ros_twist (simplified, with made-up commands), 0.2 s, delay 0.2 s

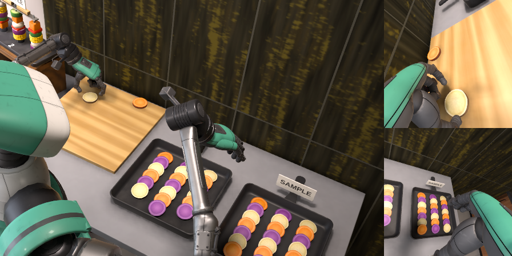R 436 -155 396, 0 0 -100, 100 0 0, 96, tips 15 -12 123, 21 106 124, 4 106 125, -13 107 122, -28 104 102. L 438 573 48, 0 0 -100, -78 62 0, 41, tips 15 -8 118, 15 -85 119, 6 -44 74, -10 -40 66, -21 -39 59. Base. Camera -120 -788 1278, 44 58 -68, 85 -52 10

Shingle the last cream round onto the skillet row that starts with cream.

right_twist: {linear: {x: 0.000, y: 0.000, z: 0.000}, angular: {x: 0.00, y: 0.00, z: 0.00}}
right_gripper: {position: 0.096}
right_thumb: {thumb_x: 0.000, thumb_y: 0.000, thumb_z: 0.000}
right_index: {index_x: 0.000, index_y: 0.000, index_z: 0.000}
right_middle: {middle_x: 0.000, middle_y: 0.000, middle_z: 0.000}
right_ring: {ring_x: 0.000, ring_y: 0.000, ring_z: 0.000}
right_little: {little_x: 0.000, little_y: 0.000, little_z: 0.000}
left_twist: {linear: {x: -0.004, y: -0.001, z: -0.052}, angular: {x: 0.00, y: 0.00, z: 0.00}}
left_gripper: {position: 0.041}
left_thumb: {thumb_x: 0.000, thumb_y: 0.000, thumb_z: 0.000}
left_index: {index_x: 0.000, index_y: 0.000, index_z: 0.000}
left_middle: {middle_x: 0.000, middle_y: 0.000, middle_z: 0.000}
left_ring: {ring_x: 0.000, ring_y: 0.000, ring_z: 0.000}
left_little: {little_x: 0.000, little_y: 0.000, little_z: 0.000}
cmd_vel: {linear: {x: 0.000, y: 0.000}, angular: {z: 0.00}}
